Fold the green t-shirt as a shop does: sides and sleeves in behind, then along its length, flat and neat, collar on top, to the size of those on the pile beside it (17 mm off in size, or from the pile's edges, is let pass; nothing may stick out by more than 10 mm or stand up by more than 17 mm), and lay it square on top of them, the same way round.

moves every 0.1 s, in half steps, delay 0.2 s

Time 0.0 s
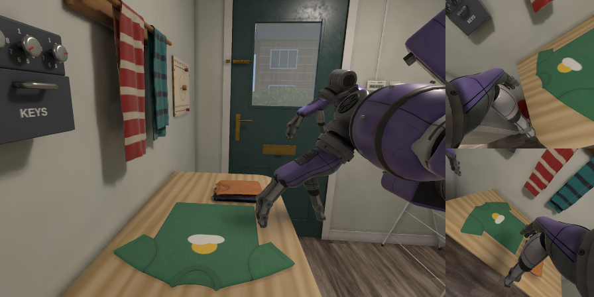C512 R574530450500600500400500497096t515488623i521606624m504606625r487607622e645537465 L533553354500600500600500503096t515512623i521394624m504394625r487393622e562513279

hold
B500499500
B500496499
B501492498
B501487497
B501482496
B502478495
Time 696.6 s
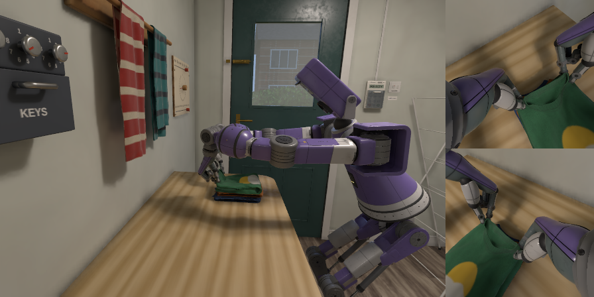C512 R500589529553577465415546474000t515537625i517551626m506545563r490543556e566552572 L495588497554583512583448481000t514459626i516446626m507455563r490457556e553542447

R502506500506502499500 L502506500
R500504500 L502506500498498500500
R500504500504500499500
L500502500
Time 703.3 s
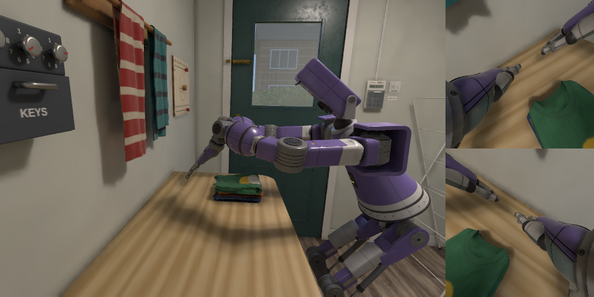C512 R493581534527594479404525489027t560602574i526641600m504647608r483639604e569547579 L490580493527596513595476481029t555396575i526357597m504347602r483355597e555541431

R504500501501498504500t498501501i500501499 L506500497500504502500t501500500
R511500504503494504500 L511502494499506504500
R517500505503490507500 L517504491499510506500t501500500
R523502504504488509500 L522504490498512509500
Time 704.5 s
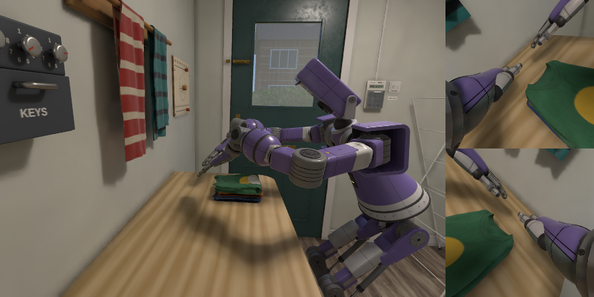C512 R505582537509599491407506465030t556604575i527643597m505653602r483645598e580552594 L503583486510599506589494455030t557397574i526357597m504347602r483355597e562546412

R532506508501480514500 L531508484502524510500t500500499
R530506508500480512500e534502530 L529508484502522512500t501500500
R528506507500478512500e532498526 L528508484502522512500t499500500
R525506505500478510500 L526508485504522509500
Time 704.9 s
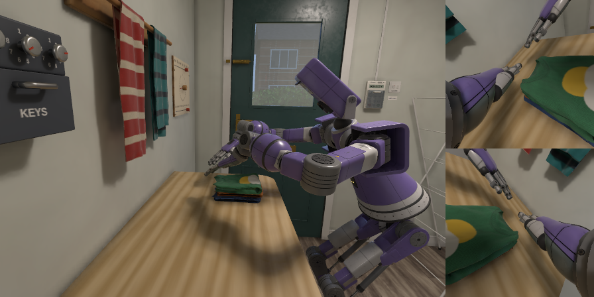C512 R512583539500600493413496451030t556604575i527643597m505653602r483645598e587555601 L509584482500600506580503441030t557397574i526357597m504347602r483355597e567547403

R527506505498478511500 L524508485504522509500
R525506505498478509500 L524508485503522507500t498499500
R524506506498480509500 L522508488503522507500
R523508504497480507500 L522508490505522507500
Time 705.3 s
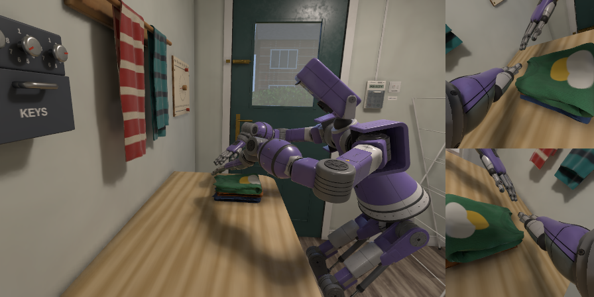C512 R517584540492599492423489437030t556604575i527643597m505653602r483645598e594555606 L514586479493599508569511429030t556397574i526357597m504347602r483355597e573549396

R523508502495478507500 L520508490505522505500
R521508502495478505500 L520508490505520505500
R519508502495478505500 L519510492507520505500
R518510500495480505500 L519510494507522505500
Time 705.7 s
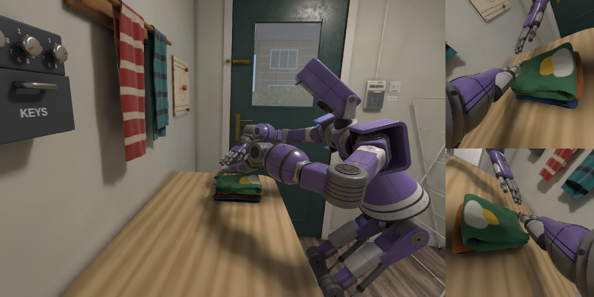C512 R522586541488599488434484426030t556604575i527643597m505653602r483645598e599556609 L519588477490599513556516419029t555396574i526357597m504347602r483355597e578551391

R520510498493480505500 L517512495507522505500
R518510499493480505500 L518510497507522505500
R518512499494478503500 L516512499507520503500
R518512497494478503500 L516512501509520502500
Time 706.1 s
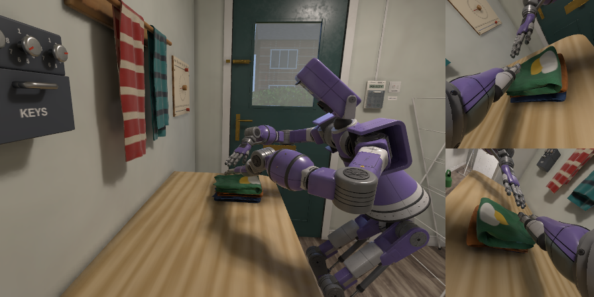C512 R526587540486597482447478418030t556604575i527643597m505653602r483645598e603557611 L523590476488597519542522412029t555396574i526357597m504347602r483355597e583552387

R515512495493478503500 L516514501509522502500
R515514493493480503500 L516514501509522502500
R515516491492480502500 L515514503508520500500
R515514491492478502500 L513516506508520500500e500510502
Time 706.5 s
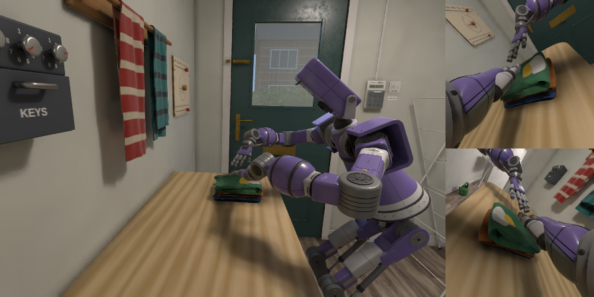C512 R530590540487596476461472412030t556604575i527643597m505653602r483645598e605560611 L526592476490596527527529408029t555396574i526357597m504347602r483355597e585555386

R513514491492478502500 L513516506508520500500
R513516491492482500500 L512514508506520501500
R511514492492484500500 L512514508506518499500
R511512492492484500500 L509512506506516499500
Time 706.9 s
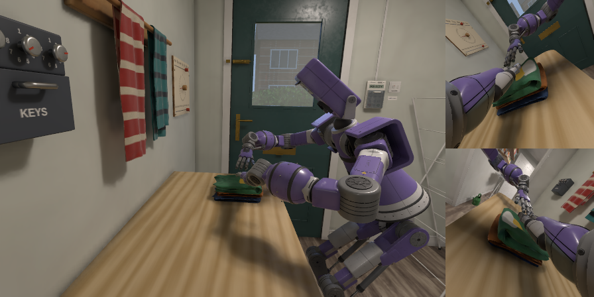C512 R533593537489594468476467409030t556604575i527643597m505653602r483645598e605563610 L530595478493594534514534407029t555396574i526357597m504347602r483355597e585558387

R509510492494488499500 L507510505506512499500
R505508493496490499500 L507508505504510499500
R504508497498492498500 L505506503502506500500
R504506497498494500500 L503506504502504498500
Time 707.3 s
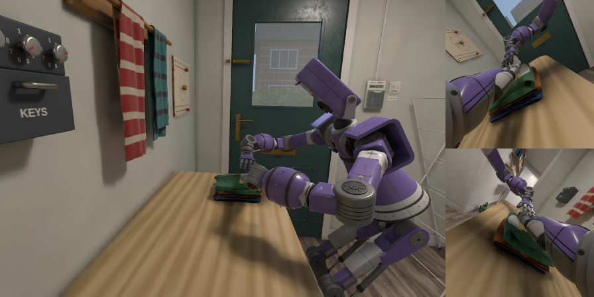C512 R535595535493592462485462409030t556604575i527643597m505653602r483645598e604566608 L532597479498592538504538408029t555396574i526357597m504347602r483355597e584561389

hold
L500500500500502500500
hold
L500500500
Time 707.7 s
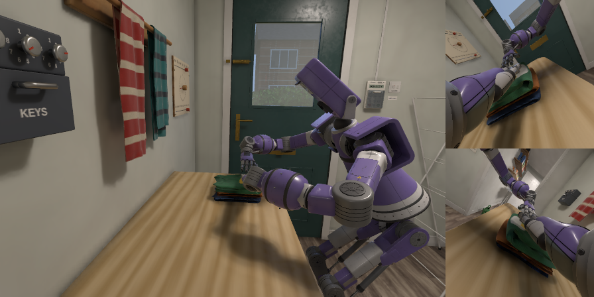C512 R535596535495592461488461409030t556604575i527643597m505653602r483645598e603568607 L532598480500592539501539408029t555396574i526357597m504347602r483355597e584563389

hold
R500504500 L500504500
R500508500e500496502 L500506500
R500514500 L500510500502500500500
R498518502 L500512500
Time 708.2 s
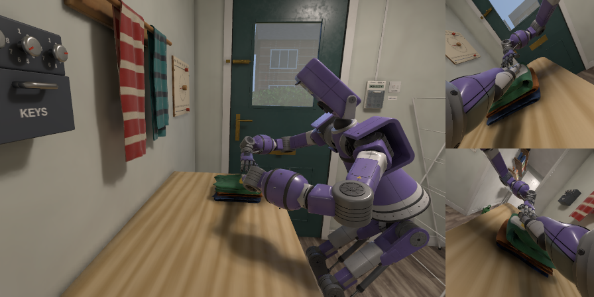C512 R535597535495592461488461409030t556604575i527643597m505653602r483645598e603568607 L532599480500592539501539408029t555396574i526357597m504347602r483355597e584563390

R500522502498500498500 L500514500
R500520502 L500516500502500500500
R500518500498500500500 L500516500
R500518500 L498514498
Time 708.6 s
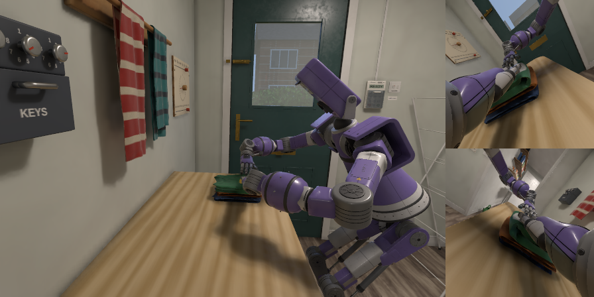C512 R535601535495592460488460409030t556604575i527643597m505653602r483645598e604568607 L532601480500592540501540408029t555396574i526357597m504347602r483355597e584564390

R500518500 L498514500
R500516500 L500514500
R500516500 L502512500
R500514500 L500512500
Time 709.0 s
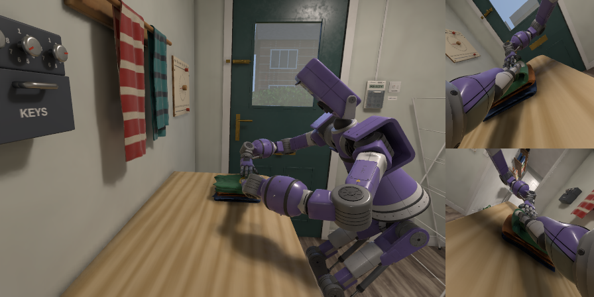C512 R535604535495591460488459409030t556604575i527643597m505653602r483645598e604570607 L532604480500591541501541409029t555396574i526357597m504347602r483355597e584566390

R502512498 L500512502
R502510498 L503512504
R502510498 L502510502
R502508498 L502508502
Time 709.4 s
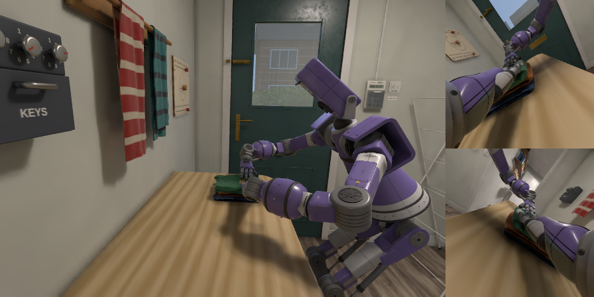C512 R536607535495591460488459409030t556604575i527643596m505653602r483645598e604571606 L532607480500591541501541409029t555396574i526357597m504347602r483355597e585567391

L502504502
R504502499 L504502501
R504502499 L504502499
R504502499r500499500 L504502499
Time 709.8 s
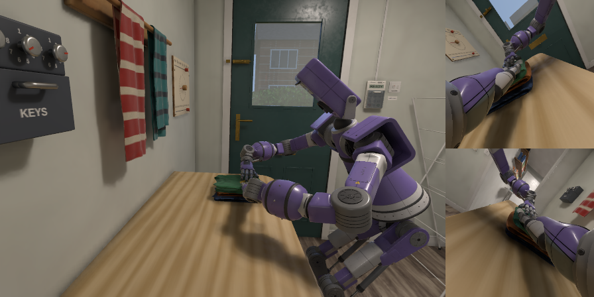C512 R536608534495591460488459409030t556604574i527644596m505653602r483645597e605572606 L533608480500591541501541409029t555396574i526357597m504347602r483355597e585568391

R504502499 L504502501i500500499
R504502499 L504502501
R504502499 L504500499i501500500
R504502499 L504500499
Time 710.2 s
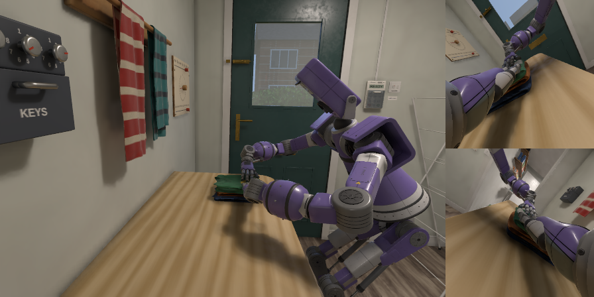C512 R537609534495591459488459409030t556604575i527644596m505653602r482645597e605572606 L534609480500591541501541409029t555396574i526357597m504346602r483355597e585568391

R504500499
Rr500499501
Ri501500501
hold
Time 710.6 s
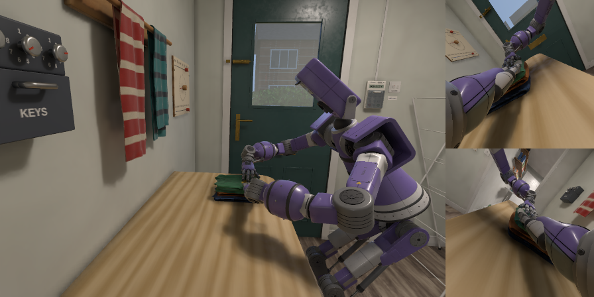C512 R538609534495591460488459410030t556604575i526644596m505653602r482645597e606572606 L534609480500591541501541409029t555396574i527356596m504346602r483355597e586568390

hold
Ri500500499r500500501
hold
Ri500501498
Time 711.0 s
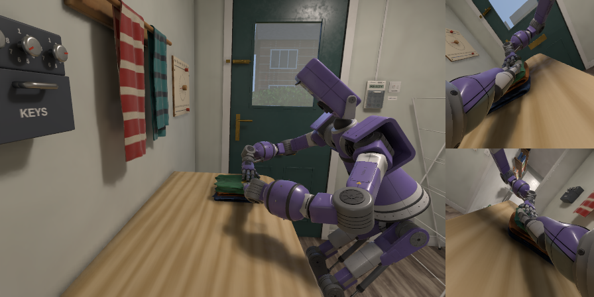C512 R538609534495591460488459409030t556604575i527644597m505653602r482645597e606572607 L534609480500591541501541409029t555396574i527356597m504346602r483355597e586568390

Ri500501498
Rr500499501
Ri501502496
hold
R500500500i501503495 L500498500
R500498500i501503494
R500496500i501503494 L500496500
R500494500i501504492 L500494500
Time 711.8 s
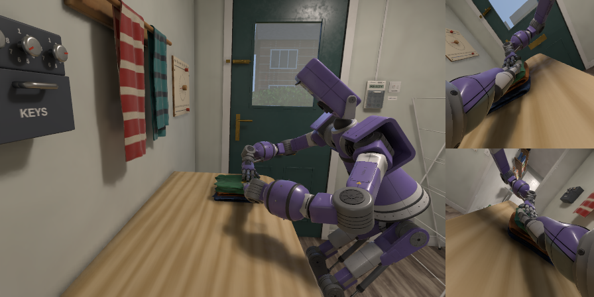C512 R538609534495591459488459410029t556604575i527643598m505653602r482645598e606572607 L534608480500591541501541409029t555396574i527356597m504346602r483355597e586568390

R500492500i500504494 L500492500
R500490500i500500499 L500490500i499500500
R500488500i499497504r500500499 L500488500
R500486500 L500486500
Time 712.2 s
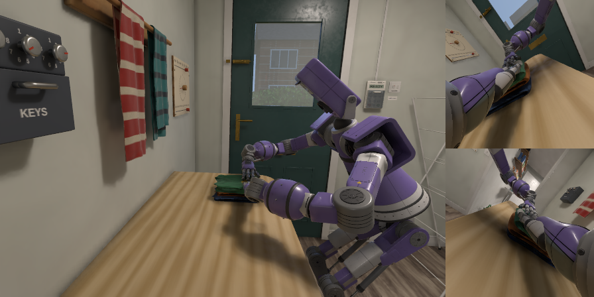C512 R538607534495591460488459409031t556604575i528647592m505653602r482644598e606571607 L534607480500591541501541409029t555396574i527357597m504346602r483355597e586567390

R500484500r500501499 L500484500e499486494
R500482502i500499501 L500480498
R501478504 L499478496
R499476506502500500500 L501478494498500500500
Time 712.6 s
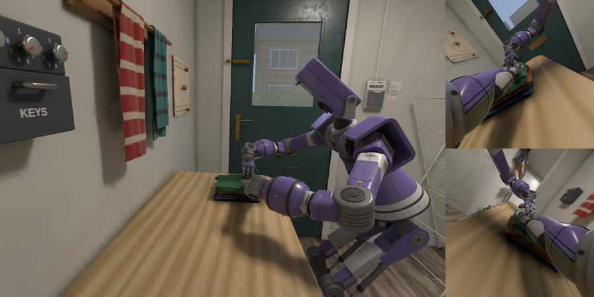C512 R538605534495591460488459409030t556604575i527644596m505653602r482645597e606570607 L534604480500591541501541409029t555396574i526357597m504346602r483355597e585565389

R500474508504500499500e498480509 L500476492496500501500
R500476510504500499500 L498476490496500499500
R500478510504500499500 L498478490496500499500
R498482513506500499500 L498480488496500501500
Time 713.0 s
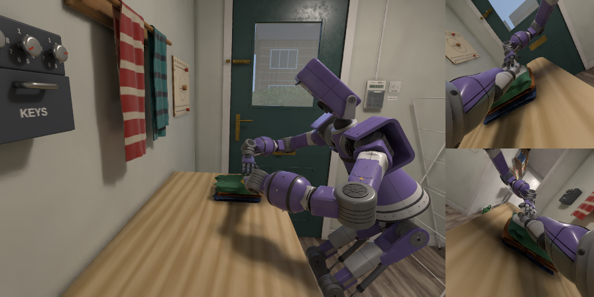C512 R538600535495592461488461409030t556604575i527643596m505653602r482645597e605568608 L534600479500592539501539408029t555396574i526357597m504346602r483355597e585563388

R499482515506500499500 L497482486494500501500
R500482518506502499500 L497482484494498499500
R500482518506502499500 L497482482494498499500
R500482520506502499500 L498482480494498499500
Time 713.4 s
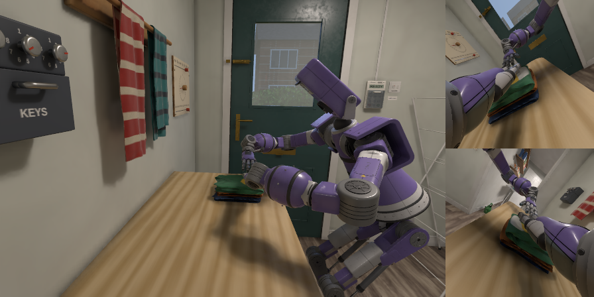C512 R538595538496593465488464407030t556604575i527643596m505653602r482645597e605565609 L534595476499593536501536407029t555396574i526357597m504346602r483355597e585560387

R498482523508502498500 L496482478492498500500
R499482527508502498500 L495482476492498500500
R500482531508502498500 L495482474492498500500
R498482533508504498500 L497480472492496500500
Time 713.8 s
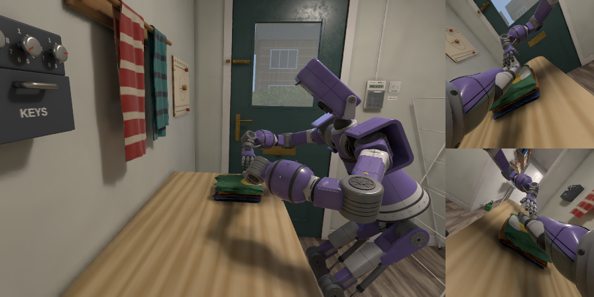C512 R537592543496595469486469406030t556604575i527643596m505653602r482645597e606562611 L533592472499595531503531405029t555396574i526357597m504346602r483355597e586557386

R498482533510504498500 L497482472490496500500
R501482535510504498500 L494482471489496498500
R499482537510504498500 L494482469489496498500e505478493
R499484537512504498500 L494484469490496500500
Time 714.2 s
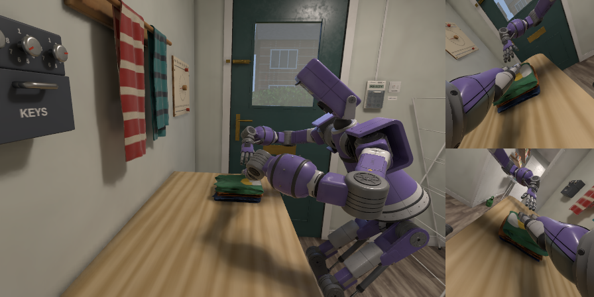C512 R537588550496597475483475405030t556604575i527643596m505653602r482645597e607559612 L532588466499597525505525403029t555396574i526357597m504346602r483355597e587554384

R499486535512504498500 L496486468490496500500
R498488533510504498500 L496490470490496500500
R497490529508504498500 L495490474492496500500
R499492525508504498500 L496492478492496500500
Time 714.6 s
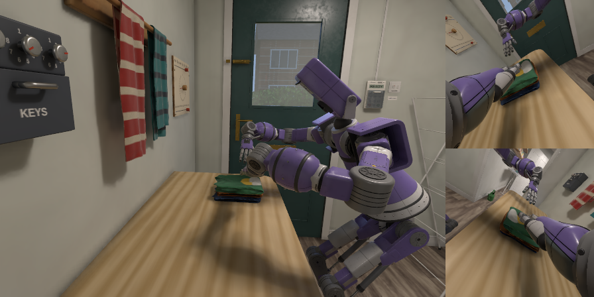C512 R537585558497598483480483404030t556604575i527643596m505653602r482645597e608555614 L531584459499598518508518402029t555396574i526357597m504346602r483355597e588550383

R500492520506502499500 L497494482494496499500
R501494516504502499500 L497494486496498499500
R500496512504502499500 L498496490
L499498494498500500500
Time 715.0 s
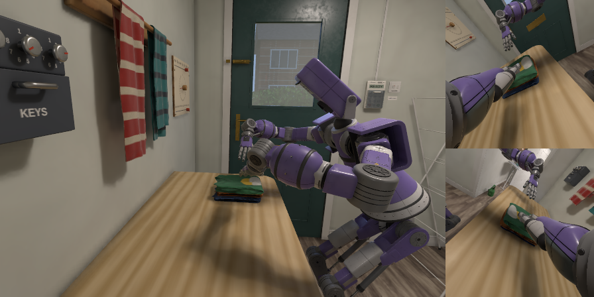C512 R537583563498599488478488403030t556604575i527643596m505653602r482645597e608553614 L530583454499599512511513401029t555396574i526357597m504346602r483355597e589548382

hold
hold
hold
R500504500500502502500 L504504501500498500500
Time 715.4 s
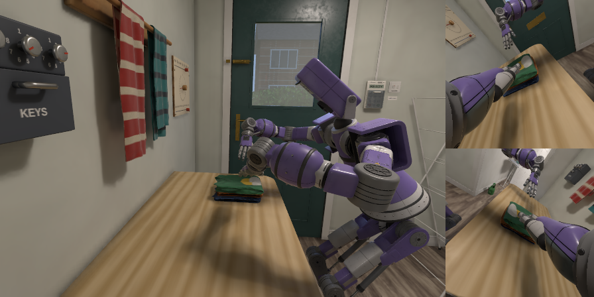C512 R537582565498599490477489403030t556604575i527643596m505653602r482645597e608553614 L530582453499599511511511401029t555396574i526357597m504346602r483355597e589548382

R500508498498504502500 L506508501502496502500
R502514498497506505500 L511514502503494504500
R501518496497506505500 L513518504503492506500
R501522496495508507500 L517522503505492505500
R501526496495510507500 L519524504507490505500
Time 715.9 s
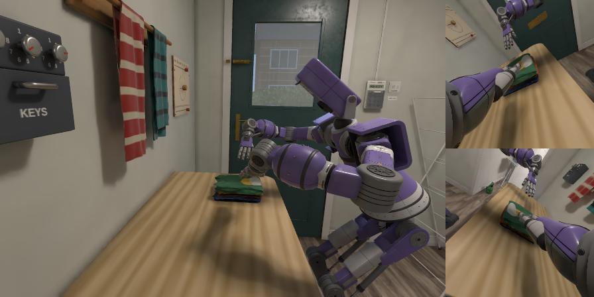C512 R537584565496599489475488404030t556604575i527643596m505653602r482645597e610553615 L531584453497599512514512402029t555396574i526357597m504346602r483355597e591548380

R503528495495512507500 L521526504505488507500
R503528493495512507500 L522528506505488507500
R501526494493510507500 L520528506507490507500
R501528494495510507500e522494508 L517528505505492507500
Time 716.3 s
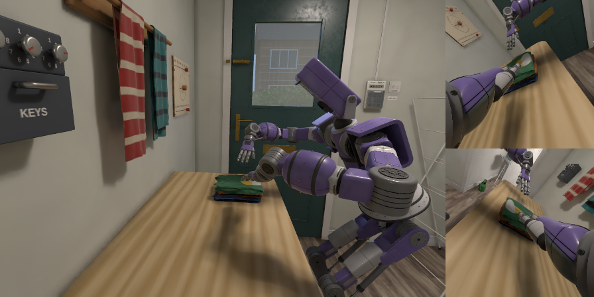C512 R537589563490599486469484406030t556604575i527643596m505653602r482645597e615554617 L535589454492599515520516404029t555396574i526357597m504346602r483355597e598548377

R501526496495510507500 L515526503505492505500
R503524495497508507500 L513526504505492505500
R501522496497506505500 L511524504503494504500
R499522494497504505500 L509522504503496504500
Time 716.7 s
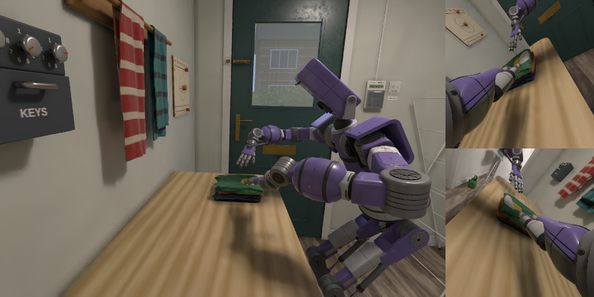C512 R537595562484597484462479410030t556604575i527643596m505653602r482645597e620553618 L538594455486597518526521406029t555396574i526357597m504346602r483355597e604548374

R499520496 L507518503502496502500
R500518498 L504518501
R500518498500502500500 L502518502
R500518498 L500518502
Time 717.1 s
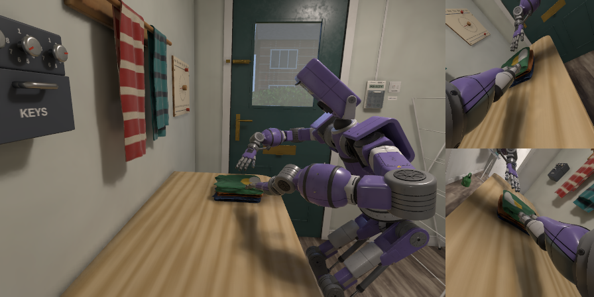C512 R537599561481597482460476411030t556604575i527643596m505653602r482645597e622554618 L540599456483597520529524408029t555396574i526357597m504346602r483355597e606549374

R500516498 L500516502
R499514496 L501516504
R499514496 L501514504
R501512496 L499512504
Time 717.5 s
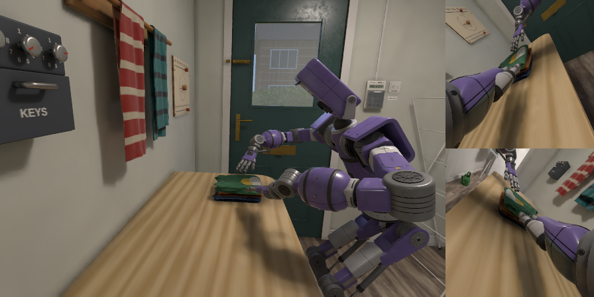C512 R537603561481597483459476412030t556604575i527643596m505653602r482645597e621555618 L540603456483597520530524408029t555396574i526357597m504346602r483355597e606550374

R501510496 L499510504
R501508496 L499510504
R499508496 L500508502
R500506498 L500506502
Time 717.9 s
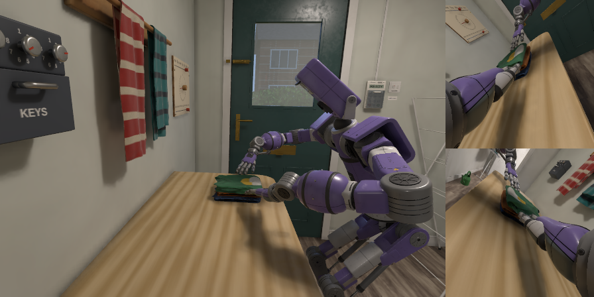C512 R537605560481597483459476412030t556604575i527643596m505653602r482645597e621556618 L540605457483597520530524408029t555396574i526357597m504346602r483355597e605551374

R500504500 L500504502
R500502500
L500502500
hold
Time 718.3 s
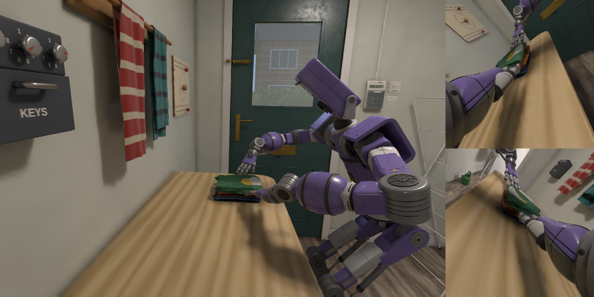C512 R537607559481597483460476412030t556604575i527643596m505653602r482645597e621557618 L540607458483597520530524408029t555396574i526357597m504346602r483355597e605552375

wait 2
R500500498 L500500502
hold
R499500496 L501500504e496494501
R499500494 L501500506
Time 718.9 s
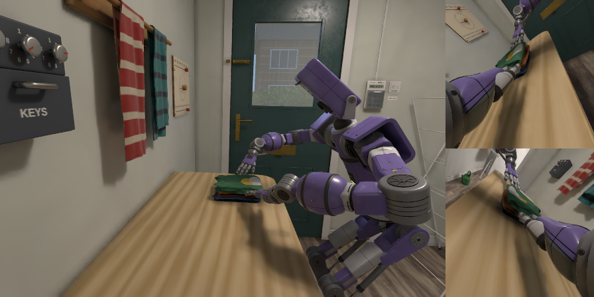C512 R537607559481597483459476412030t556604575i527643596m505653602r482645597e621557618 L540607458483597520530524408029t555396574i526357597m504346602r483355597e605552375

R499500494 L500498508
R501500494 L500500508
R500500492 L500500508
R498500492 L502500508
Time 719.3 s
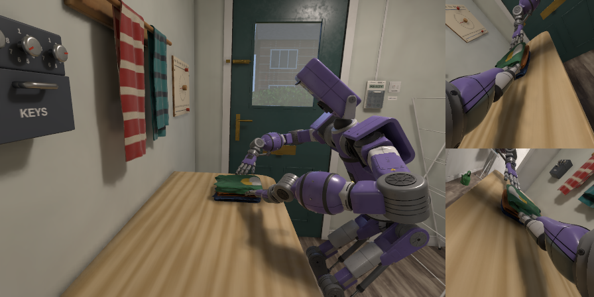C512 R537607558481597483459476412030t556604575i527643596m505653602r482645597e620557617 L540607459483597520530524408029t555396574i526357597m504346602r483355597e604551375

R499500494 L502500508
R501500494 L500500508
R500500492 L500500508
R498500492 L500500508
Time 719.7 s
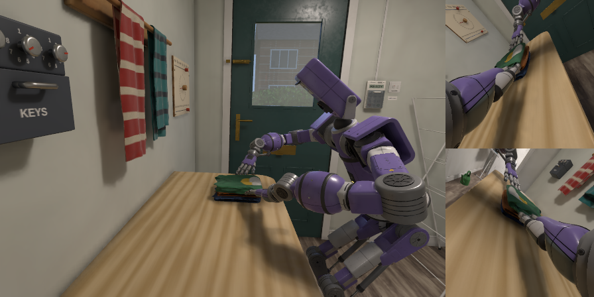C512 R537607557481597483459476412030t556604575i527643596m505653602r482645597e620558617 L541607461483597520530524408029t555396574i526357597m504346602r483355597e603552375

R499500494 L501500506
R499500496 L501500506
R501500496 L501500504
L501500504
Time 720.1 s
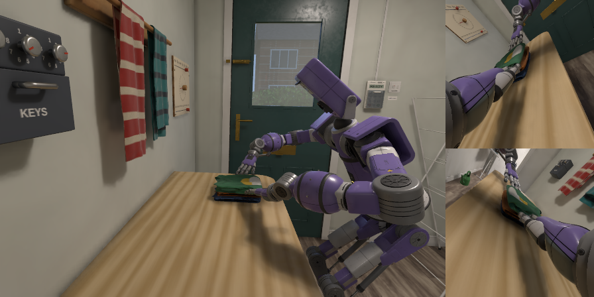C512 R536607555481597483459476412030t556604575i527643596m505653602r482645597e619558617 L541607463483597520530524408029t555396574i526357597m504346602r483355597e602553376

R500502498 L501500504
hold
hold
hold
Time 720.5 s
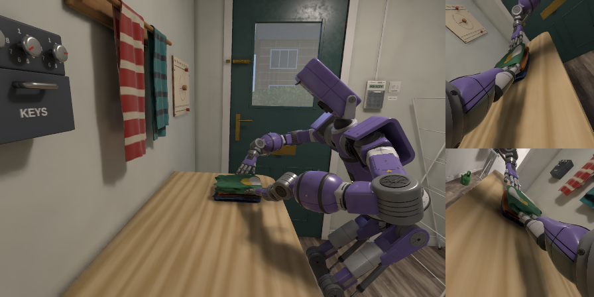C512 R536607555481597483460476412030t556604575i527643596m505653602r482645597e619558617 L541607463483597520530524408029t555396574i526357597m504346602r483355597e602553376

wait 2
R500500502 L500500498
R501500504 L499500494
R501500506 L498500492
R500500508 L498500492
R500498510 L500500490
R500498512 L500500488
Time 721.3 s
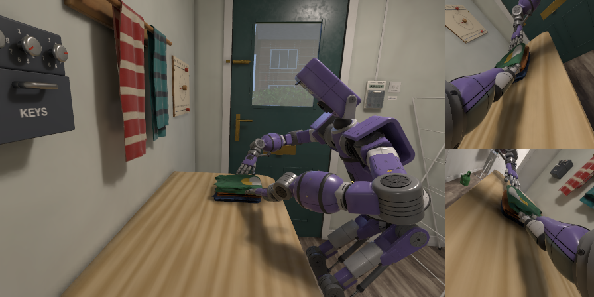C512 R537607555481597483459476412030t556604575i527643596m505653602r482645597e619558617 L541607463483597520529524408029t555396574i526357597m504346602r483355597e602553376

R502500512 L500500488
R500500512 L500500488
R500500512 L500500488
R500498512 L497498486
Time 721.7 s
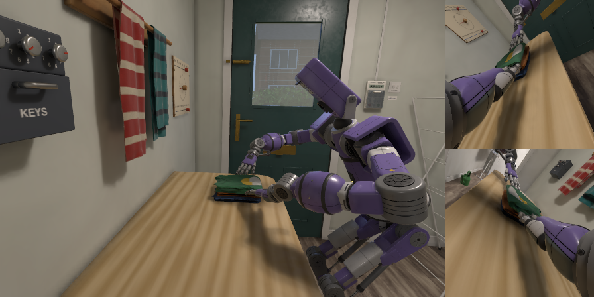C512 R537607558481597483460476412030t556604575i527643596m505653602r482645597e620557617 L541607460483597520530524408029t555396574i526357597m504346602r483355597e603552375

R500498512 L499498486
R500496512 L500496488
R502494512 L500494490
R502494510 L498492490
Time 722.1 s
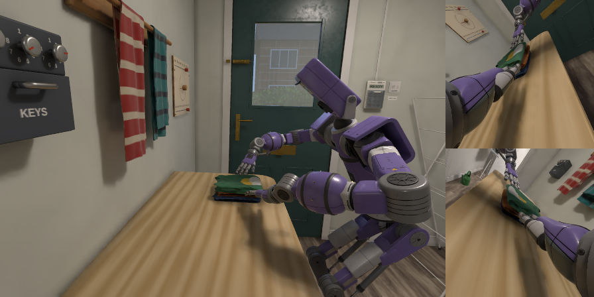C512 R537606560481597482460476412030t556604575i527643596m505653602r482645597e621557618 L540607457483597520529524408029t555396574i526357597m504346602r483355597e605551374

R500494508 L498494492
R499496506 L498496492
R499496506 L501498494
hold
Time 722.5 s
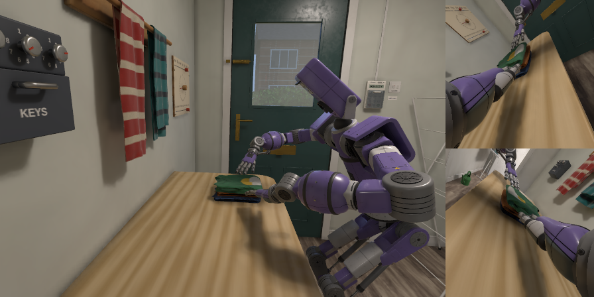C512 R537605562481597483460476412030t556604575i527643596m505653602r482645597e622556618 L540605455483597520530524408029t555396574i526357597m504346602r483355597e606550374

hold
hold
R500496502 L500496498
R503492504502498500500 L499490496
R503486506 L498484492498500500500
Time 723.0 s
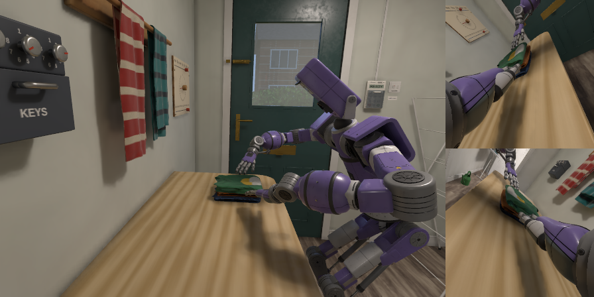C512 R537605563481597483459476412030t556604575i527643596m505653602r482645597e622556618 L540605455483597520530524408029t555396574i526357597m504346602r483355597e607549374

R504482509502500498500 L498482490498502498500
R503476514503500495500 L496478489495502497500
R503472514 L495472487
R505468515504498497500 L495468483495500497500
